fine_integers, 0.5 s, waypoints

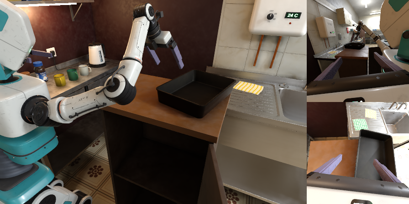R 480 -542 1259, 50 -21 -84, -27 -96 8, 127. L 277 77 1258, 22 -97 -7, -97 -22 9, 128. Camera -307 -852 1530, 78 38 -49, 44 -90 0
48022,-54220,125935,28489,-3539,8170,12696,27687,7748,125830,14597,-10670,12683,12800

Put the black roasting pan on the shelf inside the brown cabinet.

55526,-57469,113147,28522,-3423,8164,7001,27702,7715,125821,14602,-10677,12677,12800
